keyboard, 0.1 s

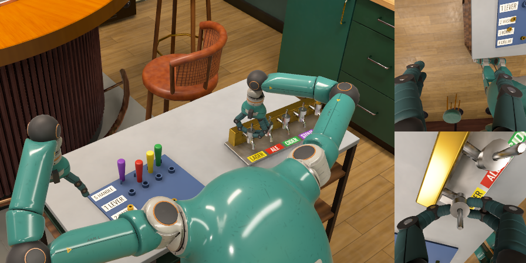R 241 1250 1574, 0 100 0, 92 0 -40, 23, tips 0 -22 129, 12 19 131, -12 18 131. L -322 1028 992, 1 100 0, 87 -1 50, 126, tips 0 75 145, 12 -74 147, -12 -74 147. Base. Camera 1335, 2 62 78, 100 -4 0

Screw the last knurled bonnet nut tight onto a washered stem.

R> e5 x15 thumb 0 -2 2 index 0 1 1 middle 0 1 1
